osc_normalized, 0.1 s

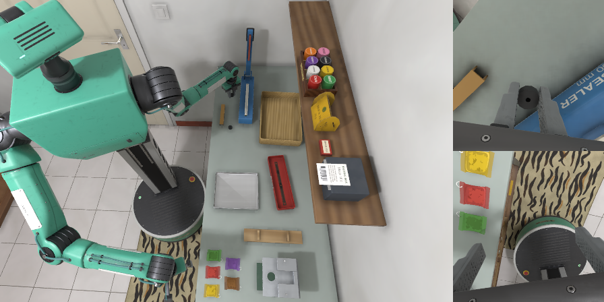R 570 74 195, 0 0 -100, 0 -100 0, 110. L -293 635 61, 0 1 -100, -22 97 1, 23. Base. Camera 678 285 1229, -45 13 -88, 35 94 -4

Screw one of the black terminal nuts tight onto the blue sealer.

[0.000, -0.002, 0.001, 0.000, 0.000, 0.000, -1.00, -0.015, 0.046, 0.087, -0.005, -0.001, 0.161, 1.00, 0.000, 0.000, 0.000]
